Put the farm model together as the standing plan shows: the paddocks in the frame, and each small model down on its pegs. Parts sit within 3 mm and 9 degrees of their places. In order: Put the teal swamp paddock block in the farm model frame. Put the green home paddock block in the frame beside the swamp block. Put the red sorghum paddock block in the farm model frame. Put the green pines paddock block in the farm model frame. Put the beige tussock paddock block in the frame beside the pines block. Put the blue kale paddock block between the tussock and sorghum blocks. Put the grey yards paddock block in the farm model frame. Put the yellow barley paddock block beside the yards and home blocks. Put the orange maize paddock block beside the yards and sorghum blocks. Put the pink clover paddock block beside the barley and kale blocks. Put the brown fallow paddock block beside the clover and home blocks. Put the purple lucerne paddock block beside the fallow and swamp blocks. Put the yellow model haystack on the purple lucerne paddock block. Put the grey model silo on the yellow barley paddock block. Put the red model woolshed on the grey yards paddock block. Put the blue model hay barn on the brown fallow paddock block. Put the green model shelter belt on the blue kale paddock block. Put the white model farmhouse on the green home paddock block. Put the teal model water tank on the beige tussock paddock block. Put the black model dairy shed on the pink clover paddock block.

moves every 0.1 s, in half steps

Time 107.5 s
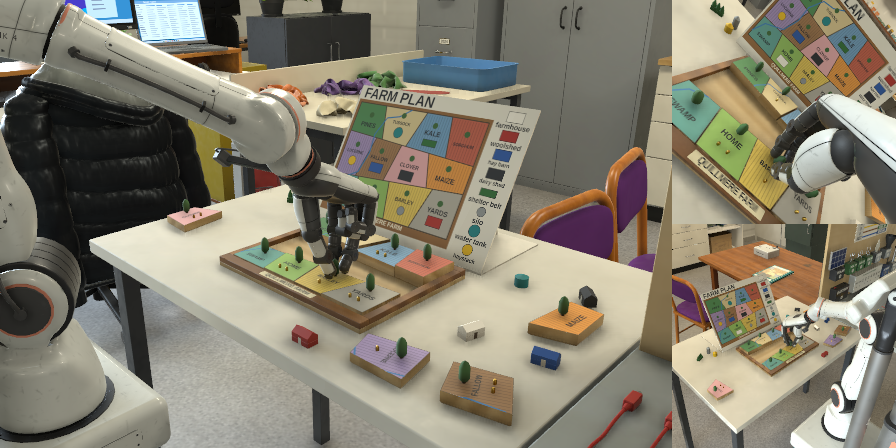C521 R498609495509600497558497582003t521553677i534578678m509577678r486561580l469559573e385507441

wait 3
Rt501503499i500498499
Rt500501500i500499500m500499500
Rt500499500i500501500m500501500
Rt500498500i499502500m500502500
Rt500498500i499503500m500503500
Rt500497500i500503500m500503500
Rt500492500i500509500m500510500r500499502l501498503
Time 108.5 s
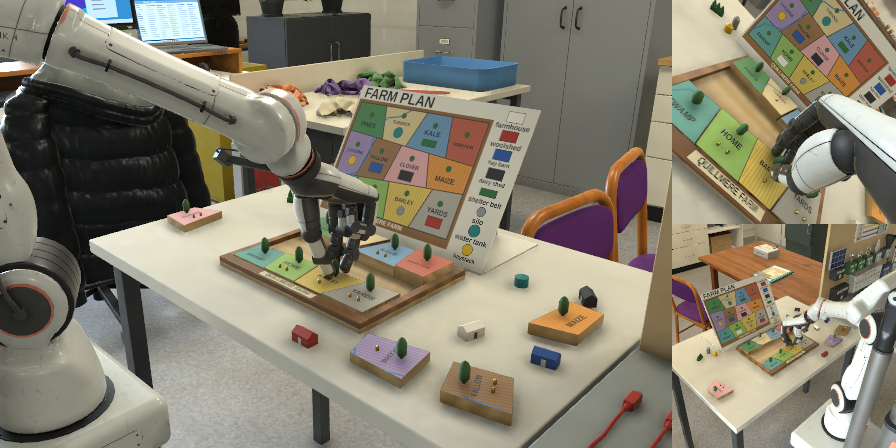C521 R498609496509600497558497582010t521550677i533582679m509580678r486561580l469559573e385507441

Rt500494500r500497509l501497505
Ri500505500r500499507l501498508
Rr500499504l500500505
Rr500500503l500500502
Rl500500502
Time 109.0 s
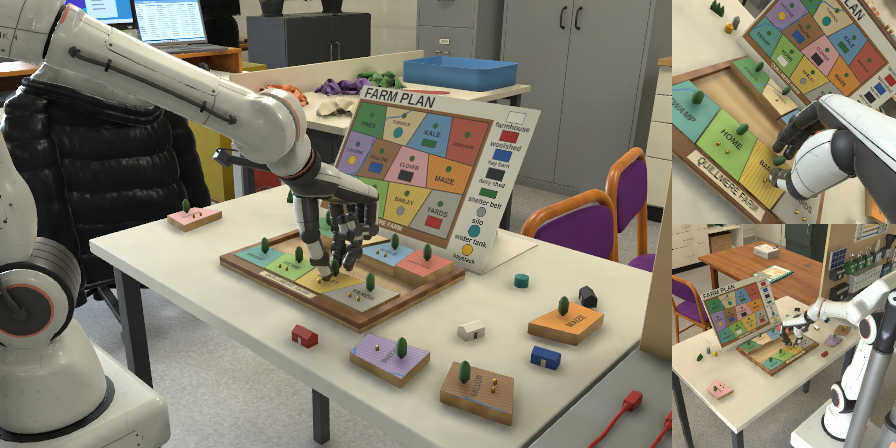C521 R498609496509600497558497582024t521544677i534589679m509589678r486558588l469556580e385507441

R499498499r500500503l501500502
R499496499r500500503l501500502
R500492500l501500502
R500484500r500499502
R500474500r500499502l500499502
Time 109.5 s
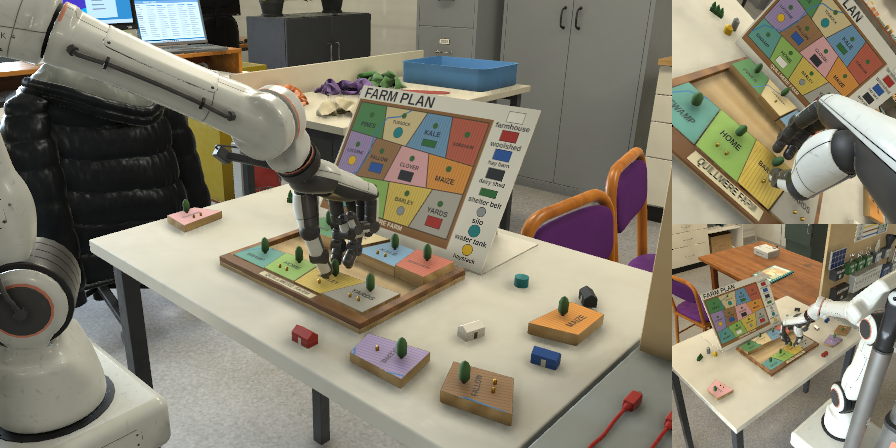C521 R498607495509600497558497582024t521544677i534589679m509589678r486558592l470556584e384507441

R500462500
R516460493501502501500
R544464482501506501500l501500500
R571478470501510501500
R587490463501512501500
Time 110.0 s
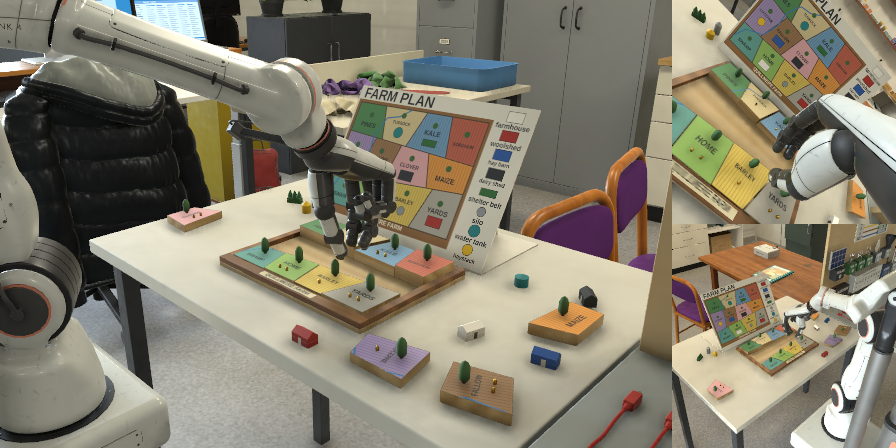C521 R507598492508600498561496579024t521544677i534589679m509589678r486557594l470555585e388507442

R597498459503514500500
R598500460503514500500
R595498460503514500500
R597498459504514499500
R597500459503514497500
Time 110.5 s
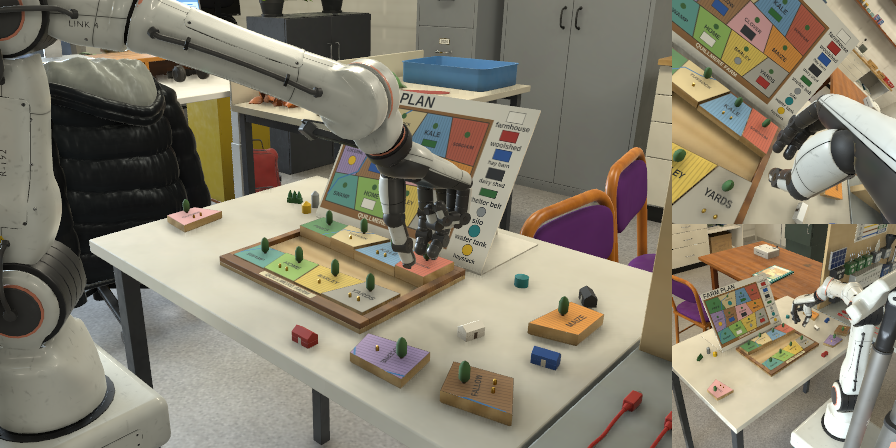C521 R533598481506600501571496570024t521544677i534589679m509589678r486557594l470555585e410507445

R595500460503514497500
R597498461503514497500
R598498460503514497500
R595498460503514497500
R595498460503516497500
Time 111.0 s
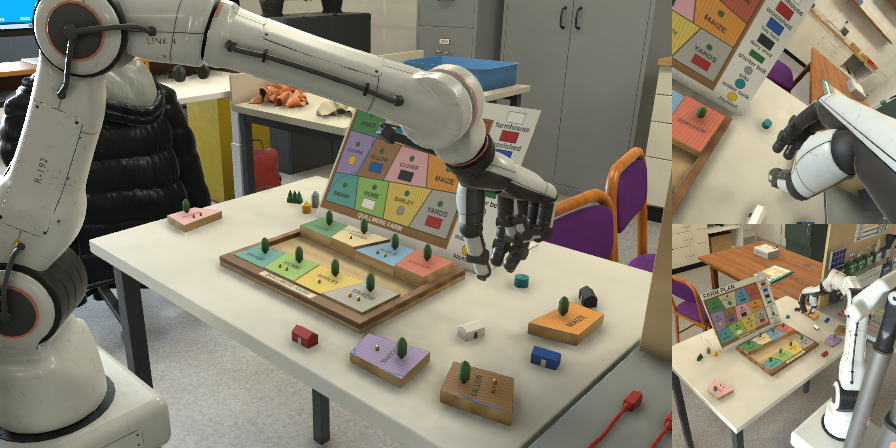C521 R557598471505600503578495562024t521544677i534589679m509589678r486557594l470555585e432513444

R592500463501514496500
R582502467501512496500
R565504472501510496500
R544510482501508496500
R523510492
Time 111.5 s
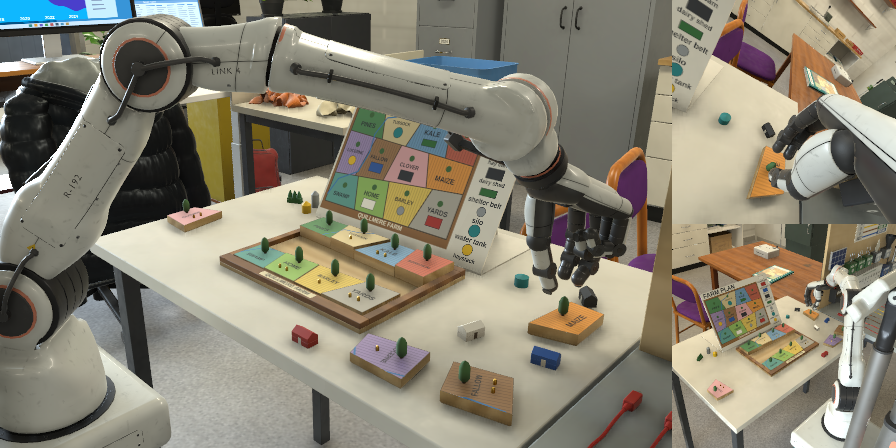C521 R580600462505600504585493552024t521544677i534589679m509589678r486557594l470555585e449522442

hold
hold
hold
hold
hold
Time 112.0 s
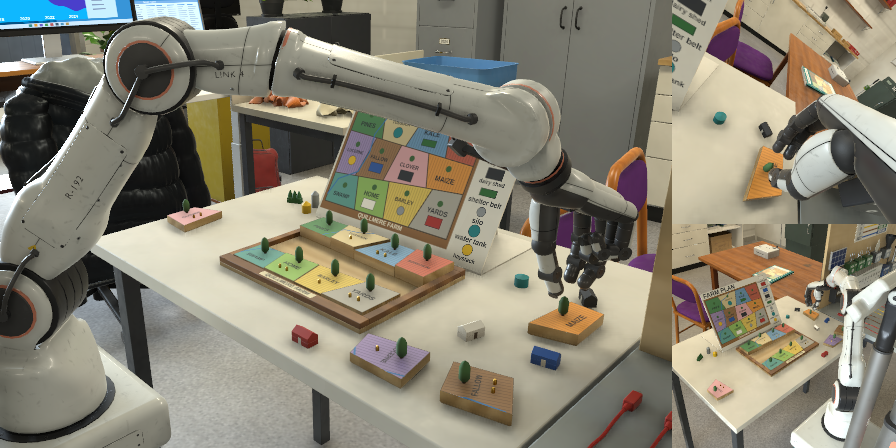C521 R581601462507600504585492552024t521544677i534589679m509589678r486557594l470555585e449522442

hold
R497496500
hold
R497496500
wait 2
R496520501
R497540503
R497544503
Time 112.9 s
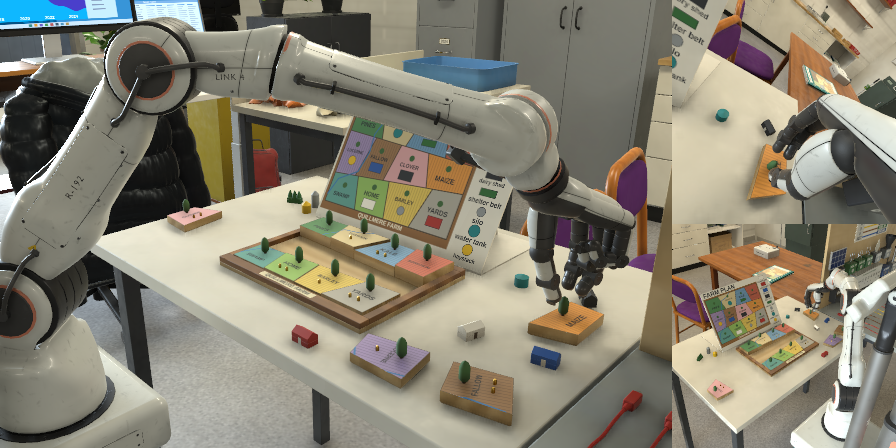C521 R581605462507600504585492552024t521544677i534589679m509589678r486557594l470555585e450522442

R497532500
R497518500
hold
hold
hold
Rt500506500i500493500m500495500
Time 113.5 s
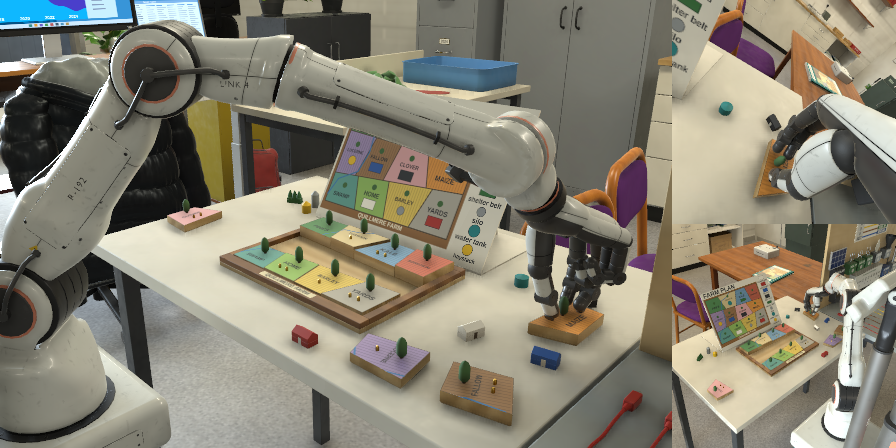C521 R581610462507600504585492552024t521544677i534589679m509589678r486557594l470555585e450523442

hold
Rt500506500i500493499m500495500
Rt500506500i500493499m500495500
Rt500505500i500494500m500495500
Rt500505500i500495500m500495500
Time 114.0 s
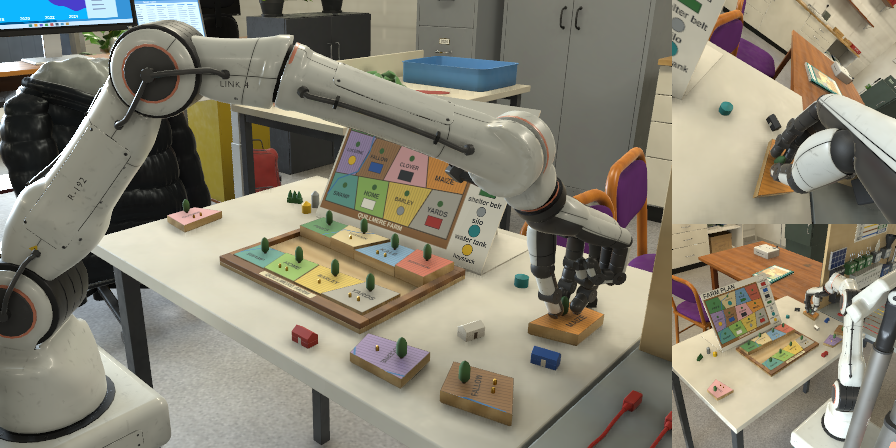C521 R581610462507600504585492552006t521552677i534578678m509581678r486557594l470555585e450523442

Rt500500499i500501500m500495500
Rt501504498i499497499m500499499
Rt501508497i499495498m500498498r500500497l500500498
Rt501510497r500500496l501500496
R497484500t501509498r500500496
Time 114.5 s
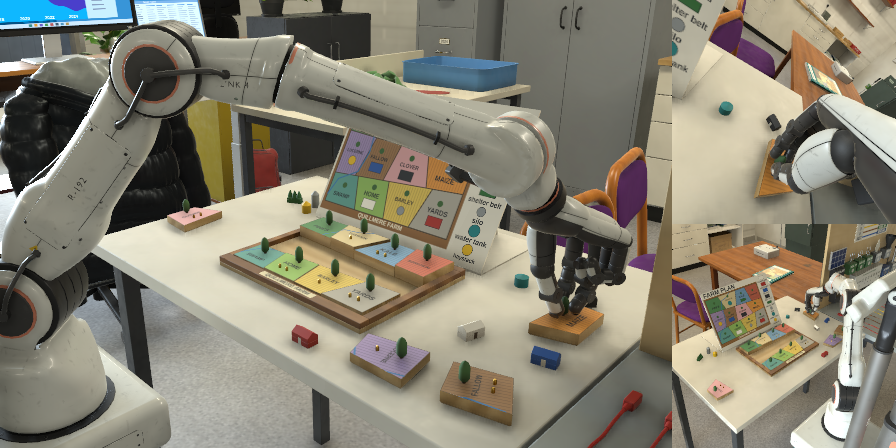C521 R581610462507600504585492552004t521553676i534577678m509579678r486557592l470555584e450523442

R497460500m500497499r500500496l501501496
R494432503501502499500r500500496l501501496
R487412507500508500500r500500496
R469416517500518500500t501508498m499496498r500501496l500501497
R450446526500532500500t501509497i498494498r499501496l500501497
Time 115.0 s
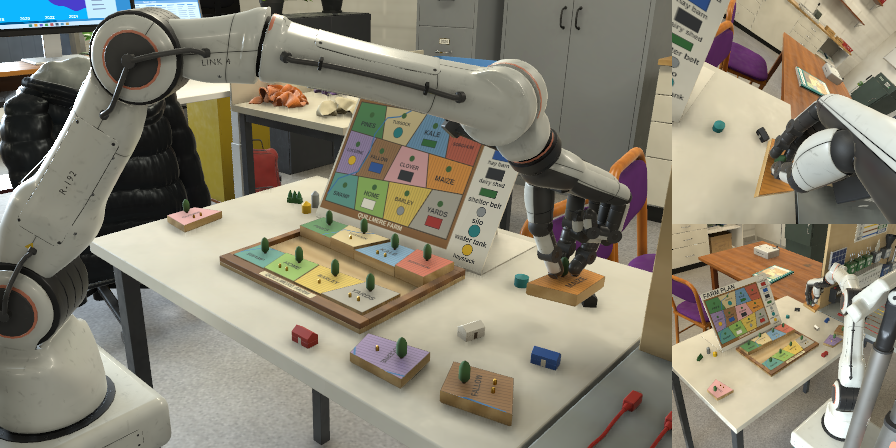C521 R578593464507600504589491545003t521554677i534577678m509580678r486557585l470557577e443518443

R442474532499540501500t501510497m500495498r499501496l500501497
R442488535499540501500m500495498r499501497l500501497
R445496532497536500500r500502497
R446500531497536500500l500501498
R447500529499536501500
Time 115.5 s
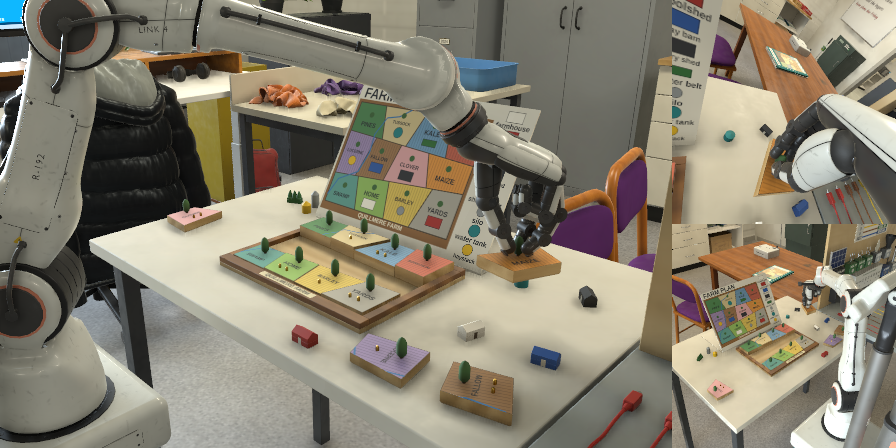C521 R563590472509600502599491510002t521555676i534577678m509579678r486559580l469559573e424510448

R449500531499534501500r499502499
R445500532499536501500
R439500535497542503500
R436500538497546503500
R435500539497548503500
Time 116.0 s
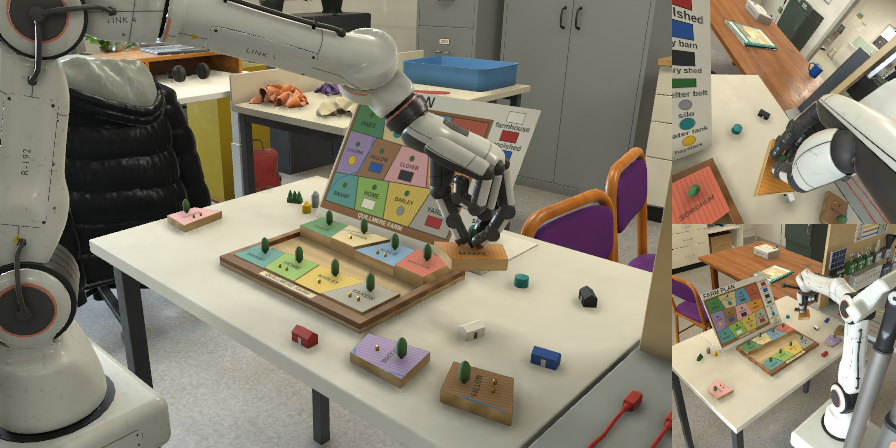C521 R548590481509600499596491472002t521555676i534577678m509579678r485561579l469559572e414508450

R433500537497548503500
R432502539497548503500
R430502540497550503500
R430504540499550504500
R437516536499546504500
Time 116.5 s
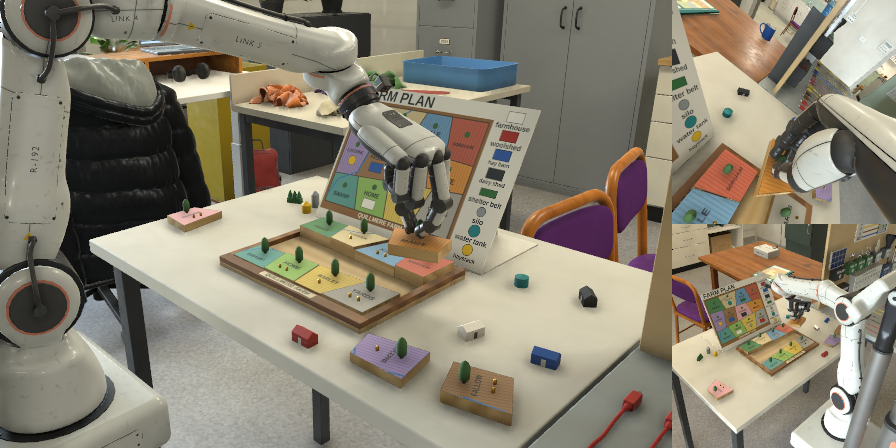C521 R530589491509599494572490432002t521555676i534577678m509579678r485561579l469559572e413508455

R446534531499538504500
R462544521499526507500
R483542508499512504500
R496530501500504503500
hold
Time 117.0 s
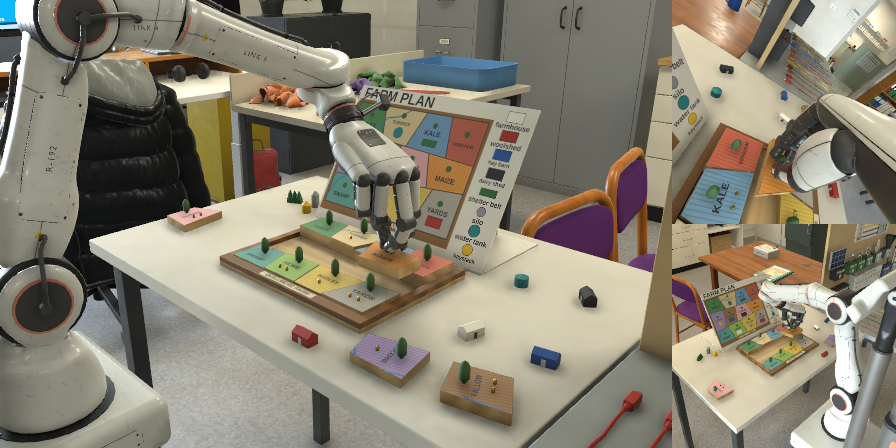C521 R522599495507599492556490418002t521555676i534577678m509579678r485561579l469559572e418510461

hold
hold
hold
R499500499
hold
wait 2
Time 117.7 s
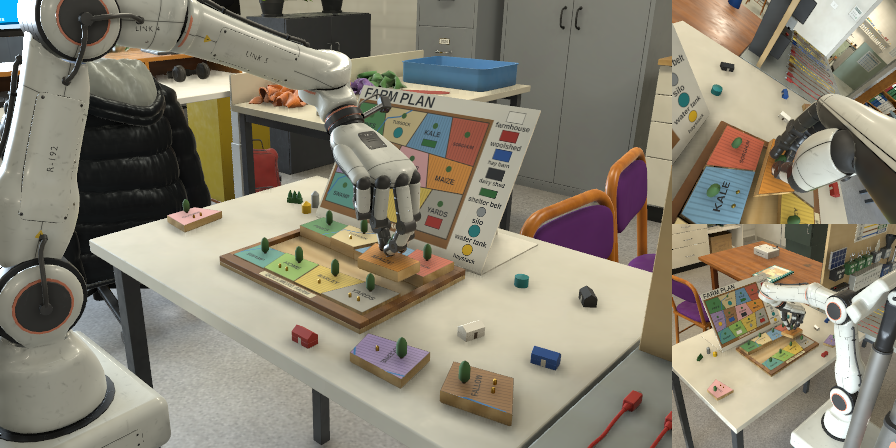C521 R522599495506600492557490418002t521555676i534577678m509579678r485561579l469559572e418510461

R499504499499498501500
R499508501496496501500
R500510503
R499510501
R500512500
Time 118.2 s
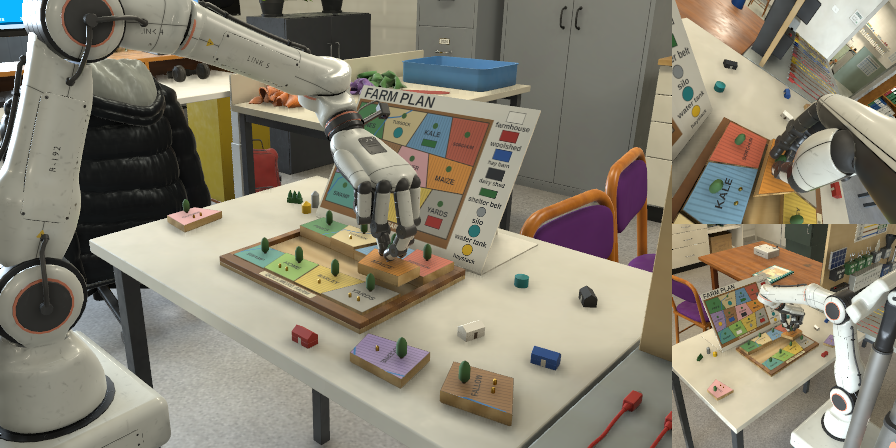C521 R522602496505599490558489419002t521555676i534577678m509579678r485561579l469559572e419510462

R501512499
R501510499
R501510499t502507498
R503510497t501506499i499496499m500496498
R503510497
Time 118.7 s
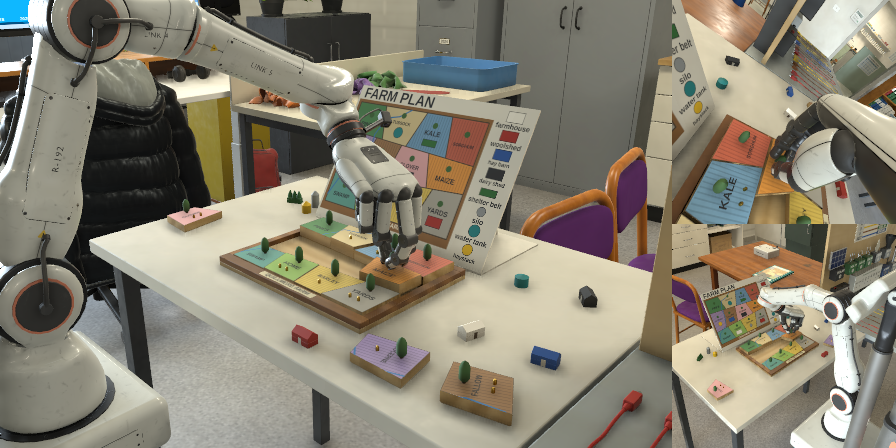C521 R522605496505599490558489419002t521554677i534577678m509579678r485561579l469559572e420511463

R501508496
R500508494t501507498l500500501
R500506497
hold
R499500499
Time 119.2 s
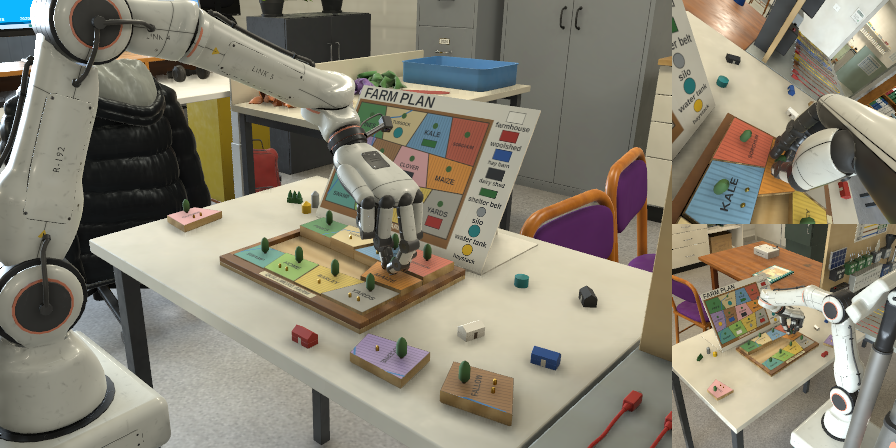C521 R523607495505599490558489419002t521554677i534577679m509579678r485561580l468559573e421511463

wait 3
Rt501503499i499498499m500498499
Rt500499500i500499500m500499500
Ri500501500m500501500
Rt500499500i500502500m500502500
Rt500498500i500503500m500503500
Rt500497500i500503500m500503500
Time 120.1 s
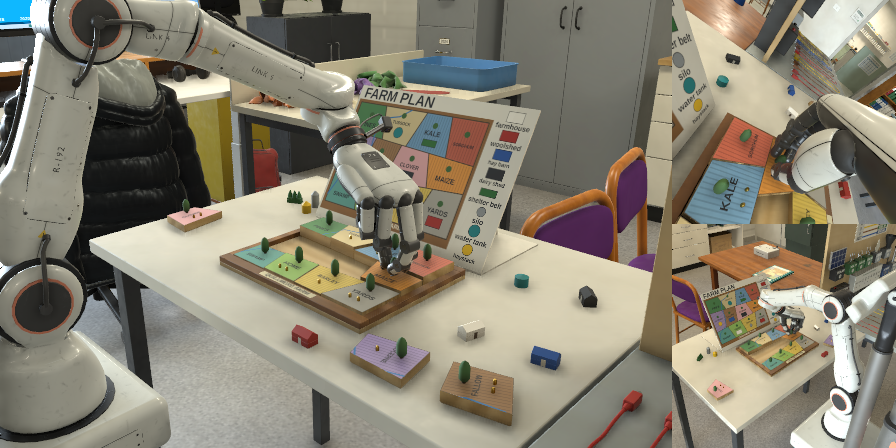C521 R523607495505599490558489419008t521552677i534580679m509582678r485561580l468559573e421511463

Rt500492500i500509500m500509500r500499502l501498503
Rt501493500i500509500r500497509l501499504
Rm500504500r500499507l501498508
Rr500499504
Rr500500503l500500504
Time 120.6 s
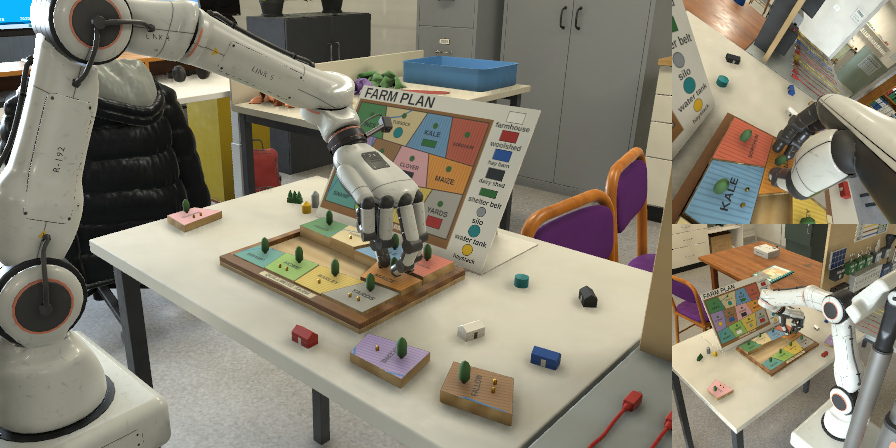C521 R523607495505599490558489419023t521544677i534589679m509589678r485559588l469556581e421511463

Rr500500503l501500502
Rr500500503l501500502
R499496499r500500503
R499490499l501499502
R499482499r500499502
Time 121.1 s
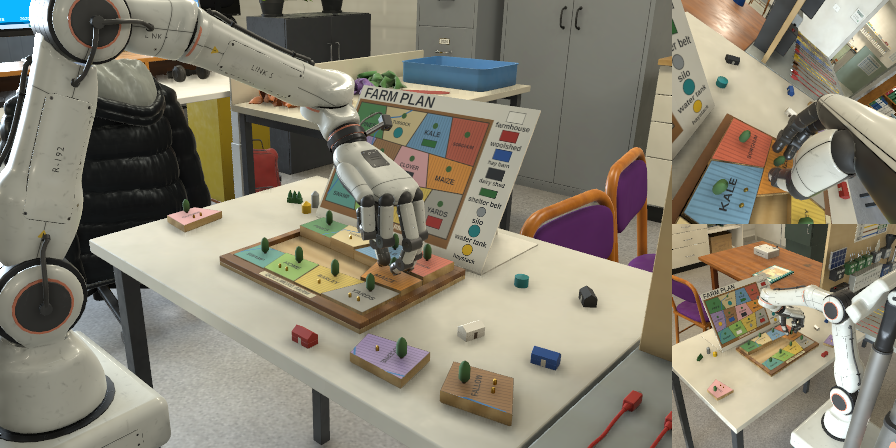C521 R523606495505599490558489419023t521544677i534589679m509589678r486558592l470556584e421511463

R499472499r500499502
R500462500
R487460510500494500500
R462468526500484500500
R437478545500474500500
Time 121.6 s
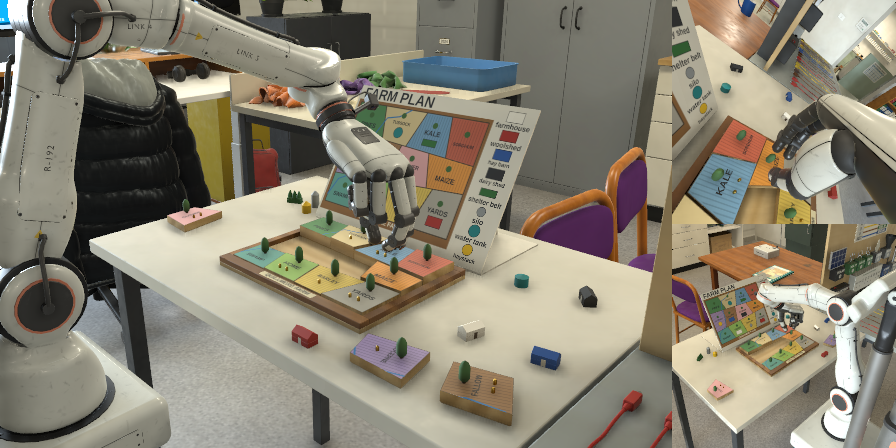C521 R519598498506599491563489423023t521544677i534589679m509589678r486557594l470556584e416509460

R424490557501466501500
R419496560501464501500
R419498560501464501500
R419500560501464501500
R419500560501464501500
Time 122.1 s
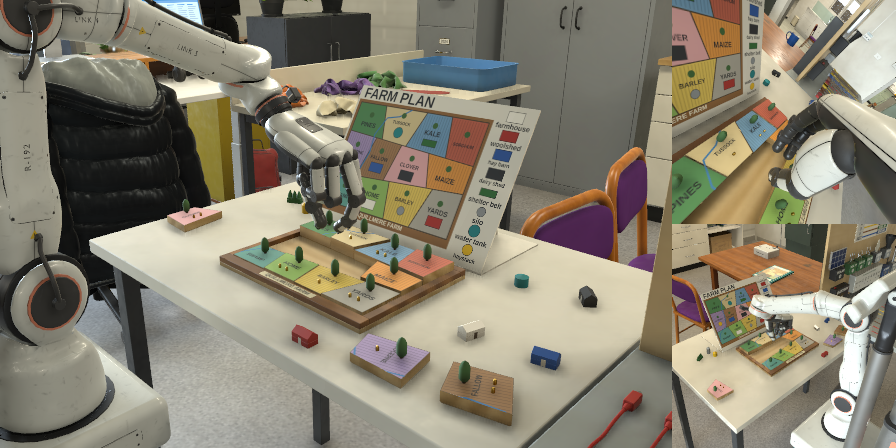C521 R495597517509599493586488451023t521544677i534589679m509589678r486557594l470556584e403506452

R420500561503464503500
R420500561503464503500
R419500560503462503500
R417500561503462503500
R419500563501462504500
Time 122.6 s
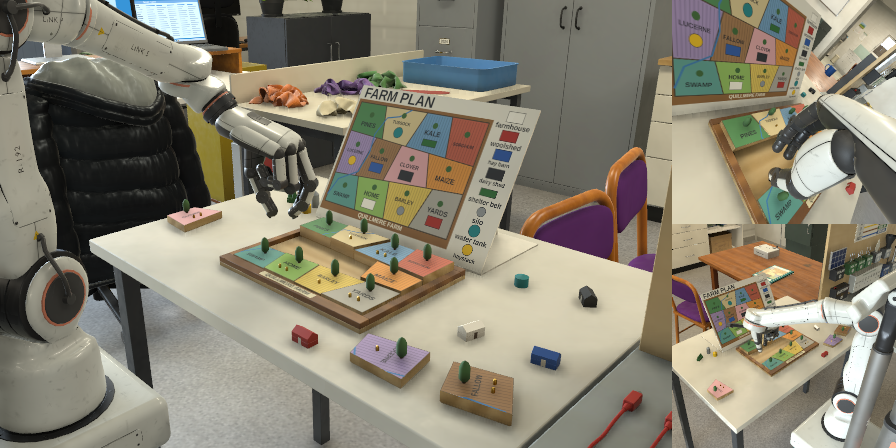C521 R473597534511599497598489484023t521544677i534589679m509589678r486557594l470556584e398506444

R420500561501464504500
R420500561503464503500
R420500561503462503500
R419498563503462506500
R422498563503464506500
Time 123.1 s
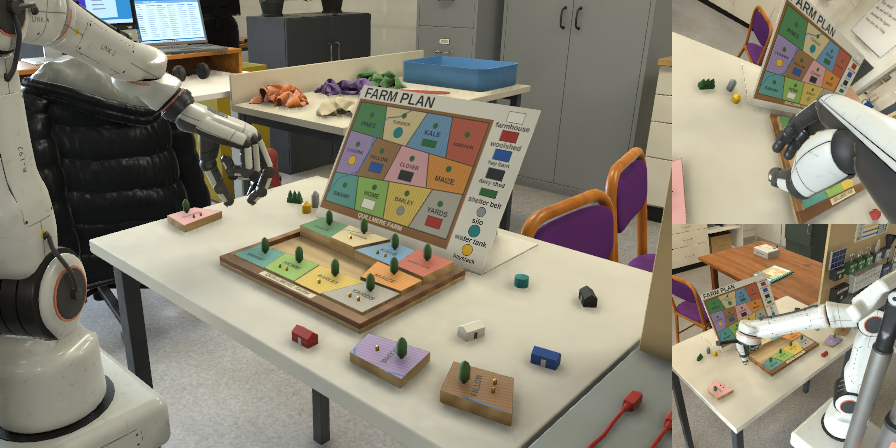C521 R450597552510599500598490519023t521544677i534589679m509589678r486557594l470556584e398506442

R422498563503464503500
R422500563503462503500
R419500563503462503500
R420500561503462503500
R426500559501464504500
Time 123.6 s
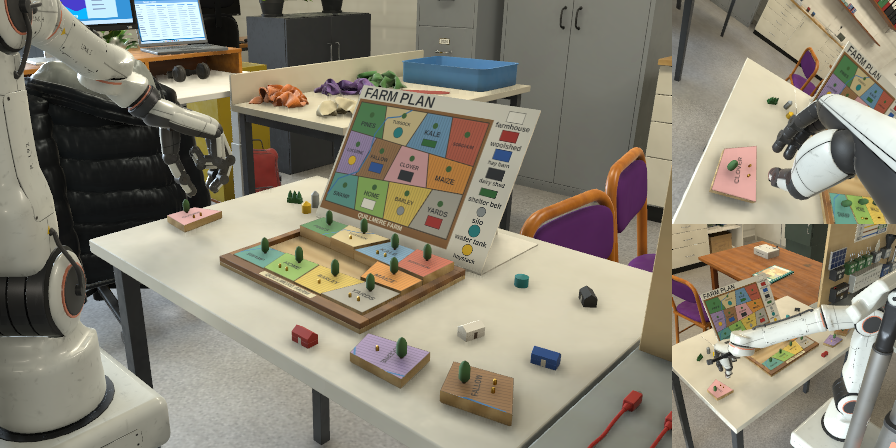C521 R428597569510599503585490551023t521544677i534589679m509589678r486557594l470556584e398506446

R434504553501468504500
R449512542503476503500
R470520524503486503500
R489518511503492503500
hold
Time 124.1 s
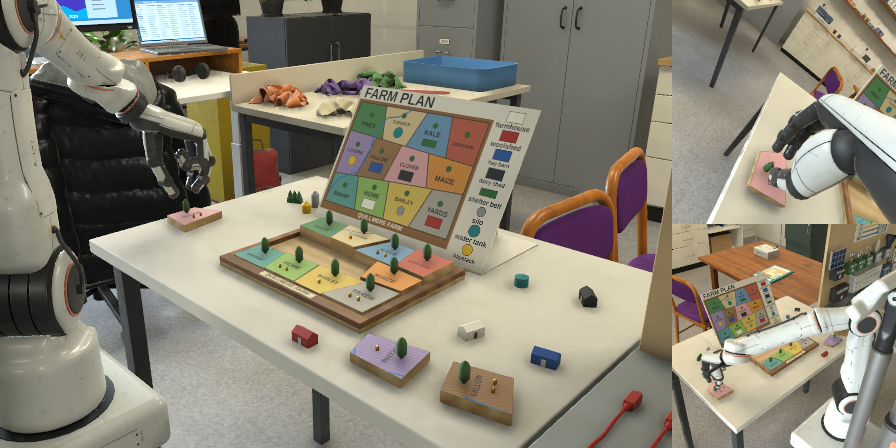C521 R418601577508600505576491564023t521544677i534589679m509589678r486557594l470556584e398506451

R501500499
hold
hold
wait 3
R503498497
hold
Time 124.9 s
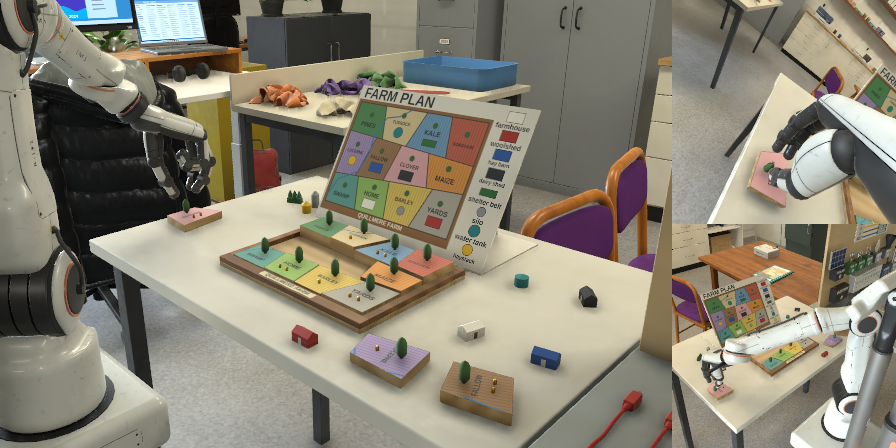C521 R418601577507600505576491564023t521544677i534589679m509589678r486557594l470556584e398506450

R501498499
hold
R501502499
R501520499
R503540500
R503544500
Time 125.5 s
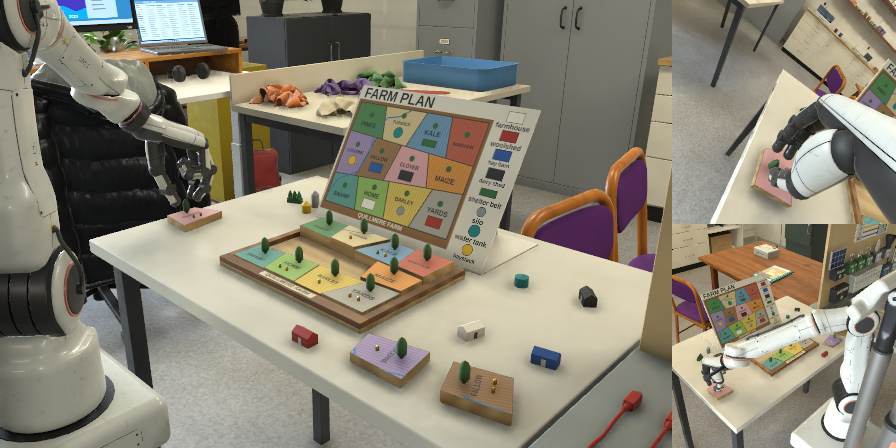C521 R419607577507600505576491564023t521544677i534589679m509589678r486557594l470556584e398506452

R501536499
R500518497
hold
hold
Rt500503500i500495500m500497500
Rt500506500i500493500m500495500
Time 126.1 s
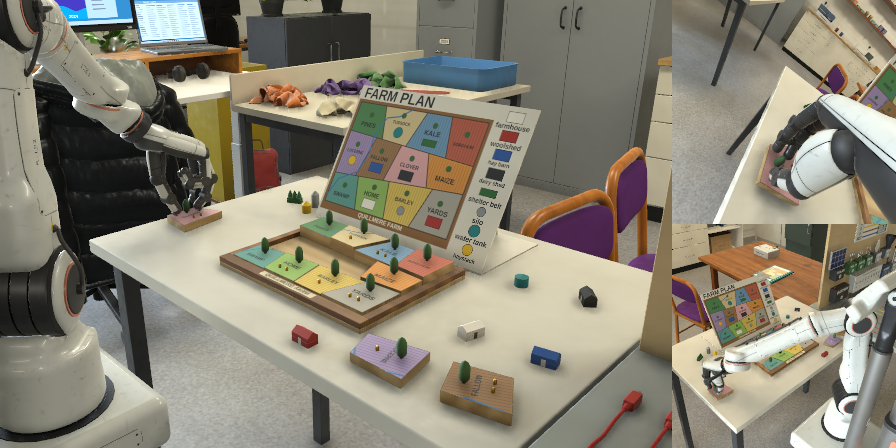C521 R419610577507600505576491564023t521545677i534589679m509589678r486557594l470556584e398506454

Ri499492499m500495500
Rt500506500i499492499m500495500
Rt500505500i500493500m500495500
Rt500506500i500495500m500495500
Rt500500499i500501499m500495499
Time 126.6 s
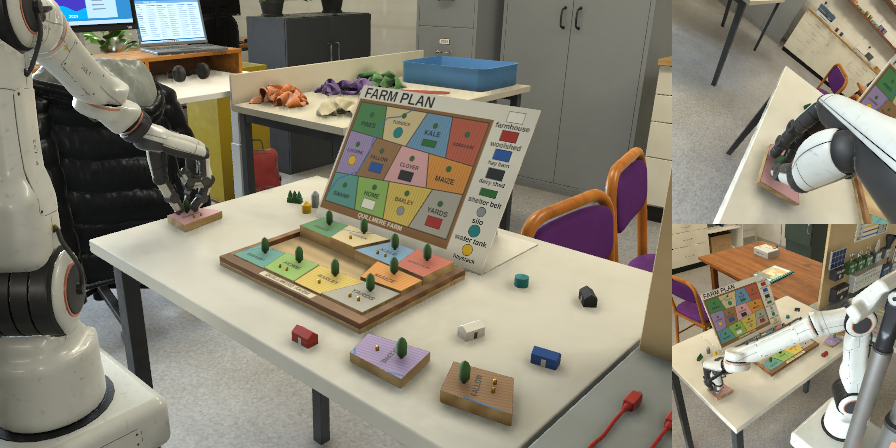C521 R418610577507600505576491564005t521552678i534578679m509580678r486557594l470556584e398506454

Rm500495500
Rt500505498i499496499m500499499
Rt501510498i499493499m500499499r500500498l500500498
R501494499t501511498i499493499r500500496l501500496
R501474499m500497499r500500496
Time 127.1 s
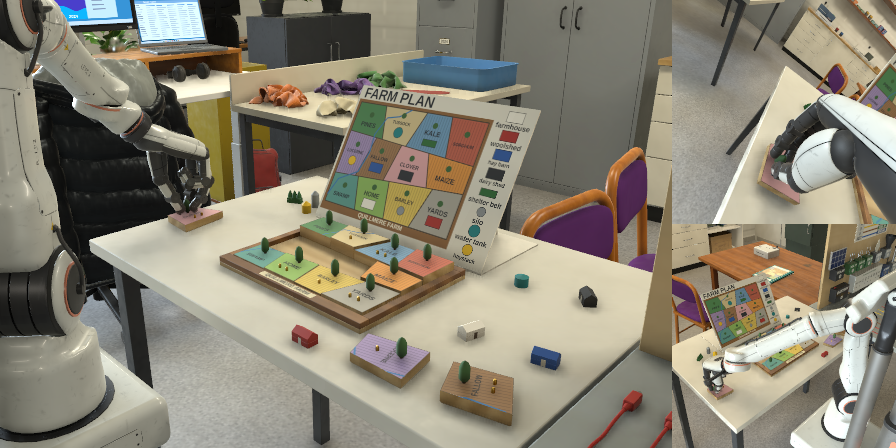C521 R419610577507600505576491564003t521553677i534578679m509578678r486557592l470556583e398507454

R501448499r500500496l501501496
R506422494500504500500i498493498m500496498r500500496l501501496
R516412487500510500500r500501496
R539430468500522500500t501510497m500496497r500501496l500501497
R563460450500534500500t501511497m500495498r500501496l500501497
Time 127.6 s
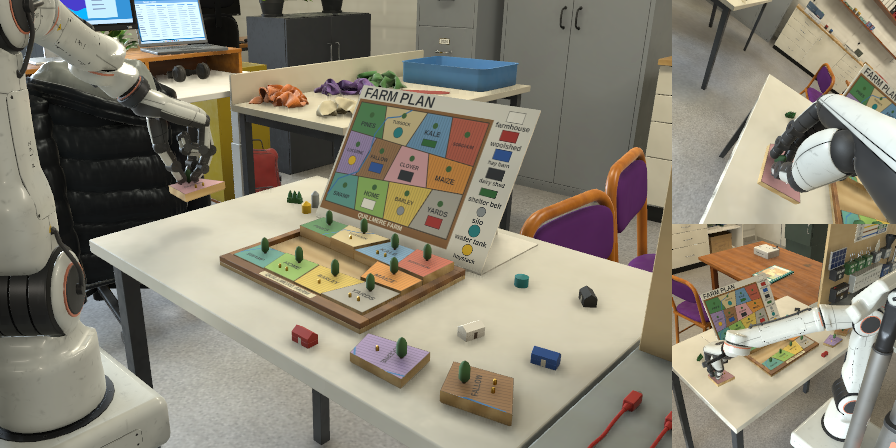C521 R423592574508600505582491557002t521554677i534577679m509578678r486558585l470557577e398506447

R577484441499542501500r500501496l500501497
R584494437497544500500t502511497i499493497r500501497l500501497
R584500437499544499500r499501497
R584500437499546499500
R584500437497548497500r499502499l500501499
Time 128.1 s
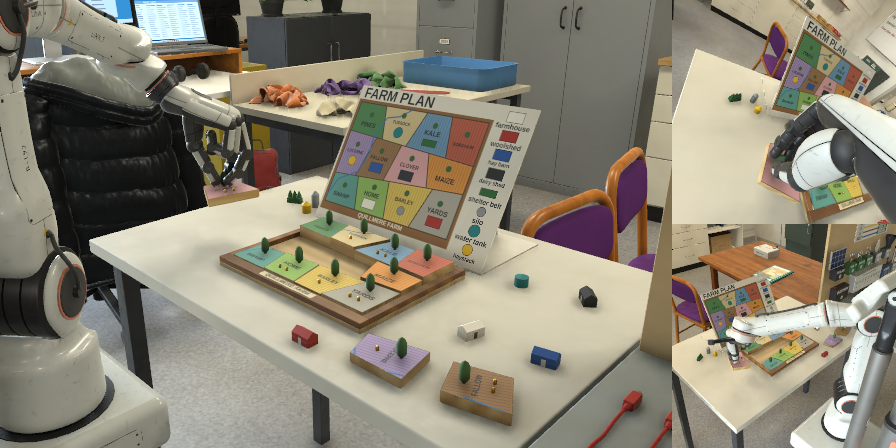C521 R443590560508600503597492524002t521554677i535576678m509578678r486559580l469558573e398506443

R584500437497546497500
R584500437497546497500
R583500436496546499500
R584502437496546499500
R584502437497546497500
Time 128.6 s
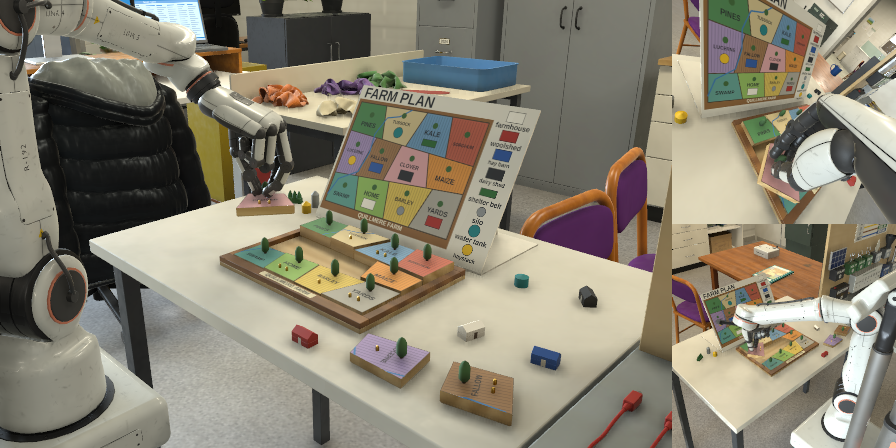C521 R468590541508600499597492477002t521554677i535576678m509578678r485560580l469559572e399506447

R584500437497546497500
R584500437497546497500
R586500436497546497500
R586500436497546497500
R584502437497546497500
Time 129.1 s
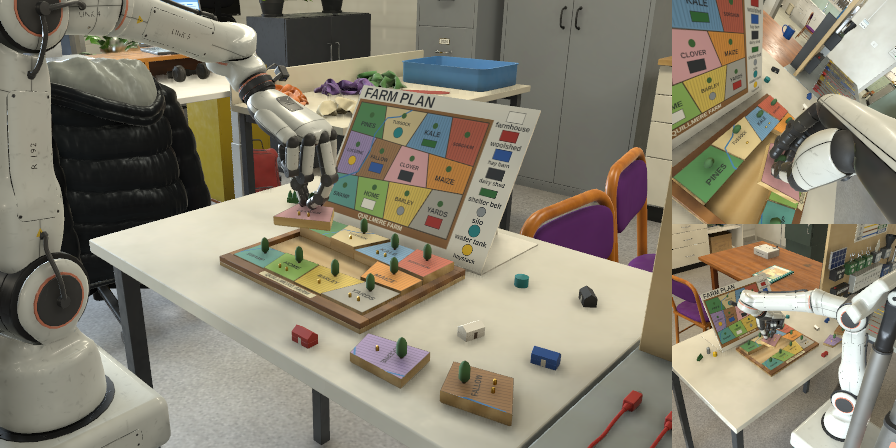C521 R490590524507600495579492439002t521554677i535576678m509578678r485560580l469559572e405507456

R583506439497544497500
R568524447497536500500
R551540461497526500500
R527542479497516497500
R509534492t503511497m499495497r500501499
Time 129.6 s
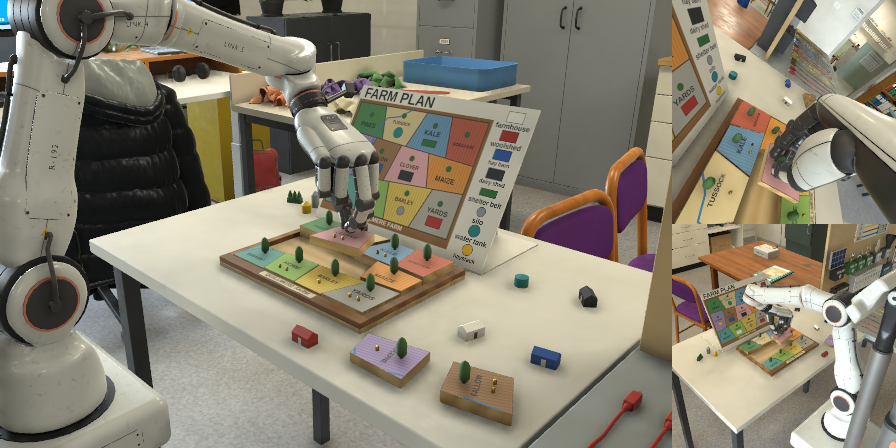C521 R506596512504600493558492419002t521554677i535576678m509578678r485560580l469559572e415510464

R500520497
R500506497t503510497i498494498
Rt503511497
Rt501511497m500497499
hold
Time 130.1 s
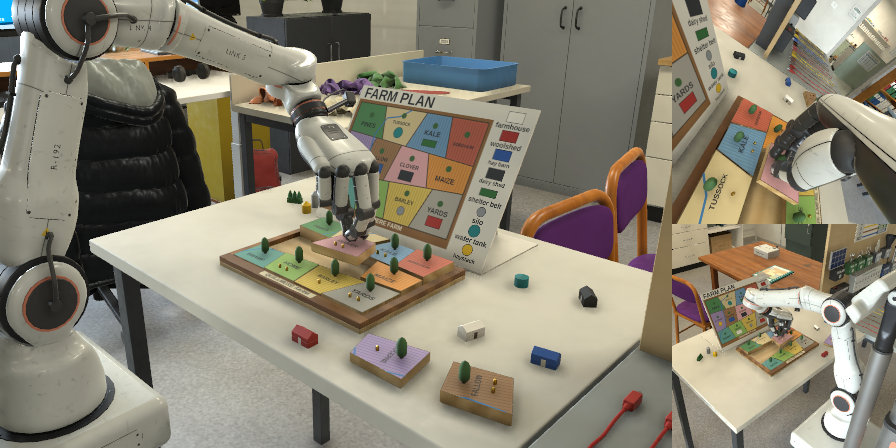C521 R507600512506600492557490418001t522555677i535577679m509577677r486561579l469559572e415510465

R497500500504500501500
R494502503506502503500
R496502501
R500504500
R501506499
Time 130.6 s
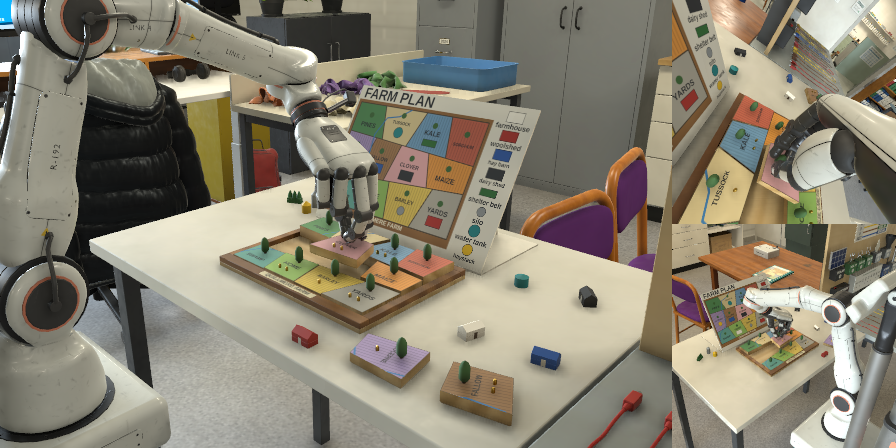C521 R506601512504600494557493418001t521555677i535577679m509578678r486561579l469559572e416510464

R500508497
R500510500
R501510499
R503510500
R503510500
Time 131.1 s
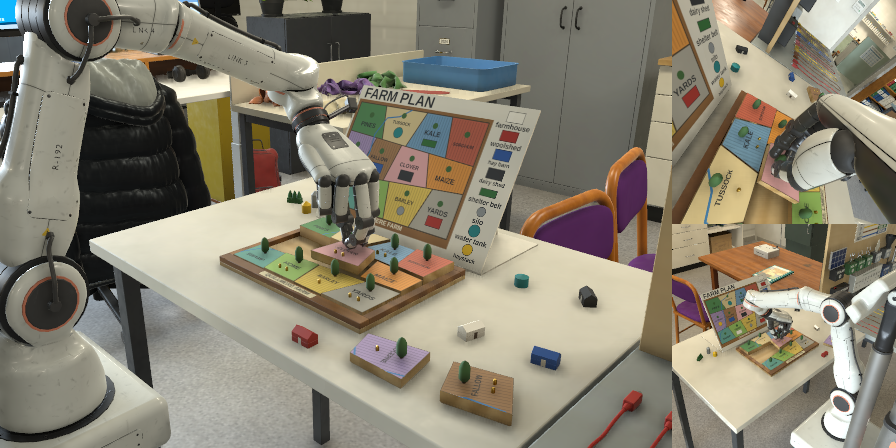C521 R506604513504600494557493418001t521555677i535577679m509578678r486561579l469559572e416510465

R503510497
R501510496
R501508496
R501506496
R500506497
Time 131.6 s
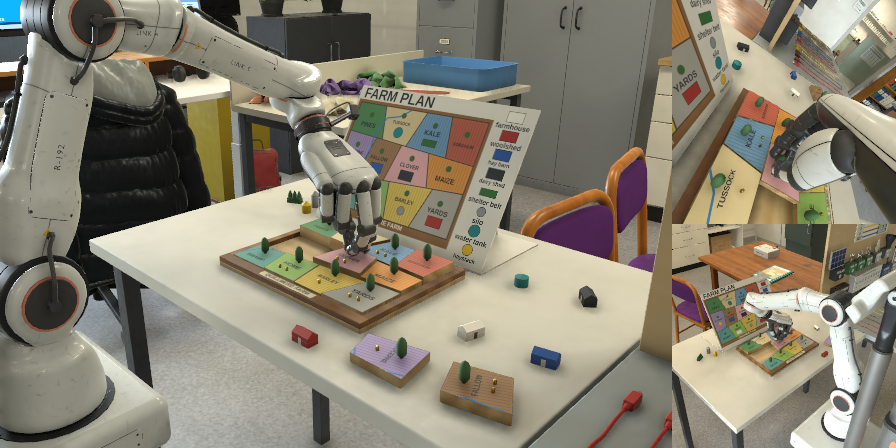C521 R507607512504600494556493418001t521555677i535577679m509578678r486561579l469559572e417511466

R500506497
R500504497
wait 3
Rm500495498
hold
R497498500
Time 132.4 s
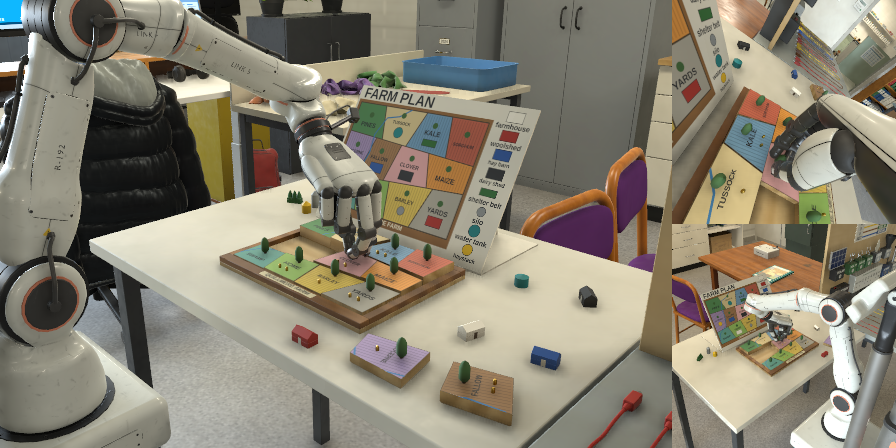C521 R507608512504600494557493418001t521555677i535577679m509578678r486561579l469559572e417511466

Rt502508497i498495498m500497498
hold
hold
hold
Rt501506499i499496499m500498499
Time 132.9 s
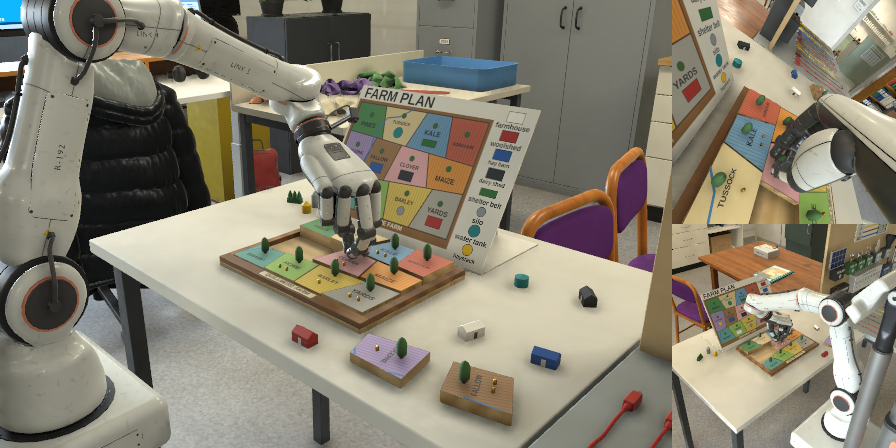C521 R507608512504600494557493418002t521554677i534577678m509578677r486561579l469559572e417511466

Rt500502500i500499500m500499500
Rt500499500i500501500m500501500
Ri500501500m500501500
Rt500498500i500502500m500502500
Rt500498500i500502500m500503500
